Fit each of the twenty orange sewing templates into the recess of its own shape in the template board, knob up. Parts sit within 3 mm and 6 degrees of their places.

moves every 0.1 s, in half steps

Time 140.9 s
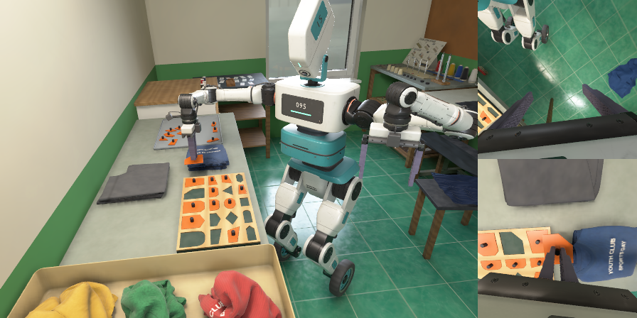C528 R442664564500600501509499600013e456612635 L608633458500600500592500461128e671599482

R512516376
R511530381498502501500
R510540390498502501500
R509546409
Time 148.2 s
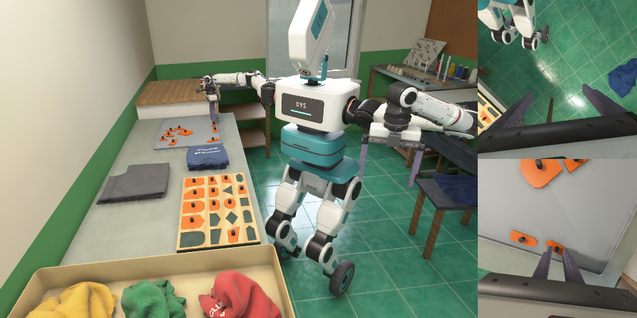C528 R448680734500600500470500595027e514607698 L608633458500600500592500461128e671598482

hold
R500510500
R503520501
R502524499
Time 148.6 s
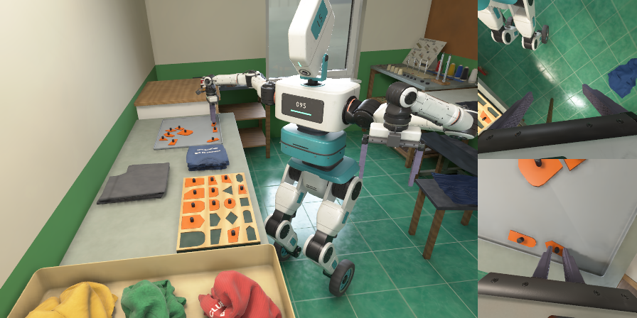C528 R448683734500600500470500595027e514608698 L608633458500600500592500461128e671598482

R500522500
R500516500
R500510500500500500480
R500504500
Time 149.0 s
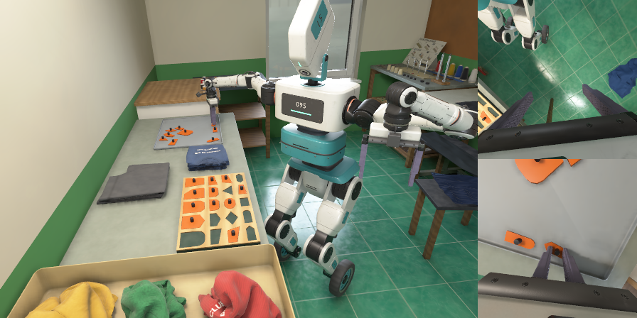C528 R448686734500600500470500595023e514610698 L608633458500600500592500461128e671598482

R500502500
hold
R500500500
R500488500
R499474498
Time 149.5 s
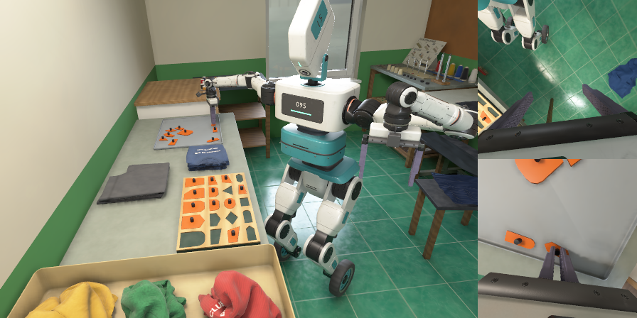C528 R448685734500600500470500595013e514609698 L608633458500600500592500461128e671598482

R499454485
R499442467e518476505
R498434441499498498500e526474503
R496434415e526474503
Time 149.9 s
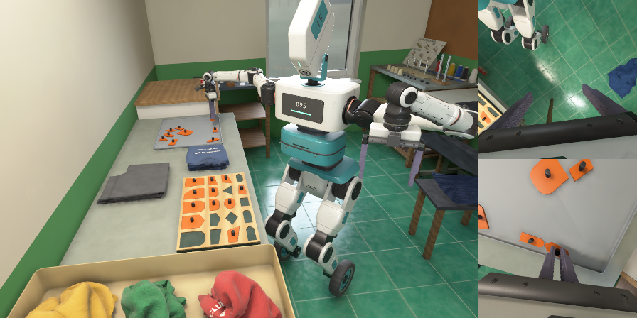C528 R448673727499600500470499595013e518604699 L608633458500600500592500461128e671598482

R499446394499496498500e526478503
R501462379e523484502
R502480372497498499500e516490501
R504494373497496499500e504496500
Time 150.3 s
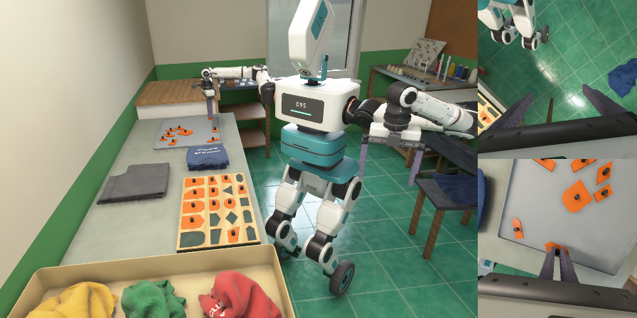C528 R448664702500600501468499595013e523600699 L608633458500600500592500461128e671598482

R508500371e493502499
R511502372497498499500e488502499
R513502373497496499500e479502497
R515502372e471504496
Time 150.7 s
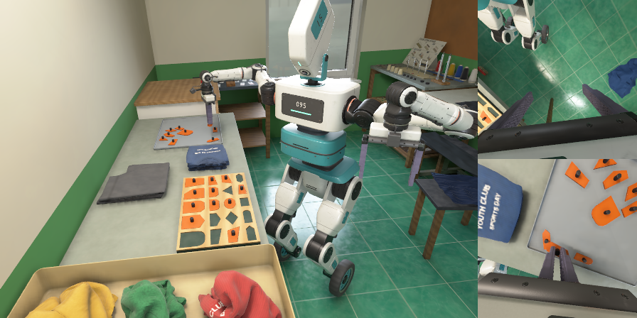C528 R450664675500600501465499594013e521600699 L608633458500600500592500461128e671598482

R520502372497496499500
R522500373
R525500374497498499500
R528500375497496499500e435506481
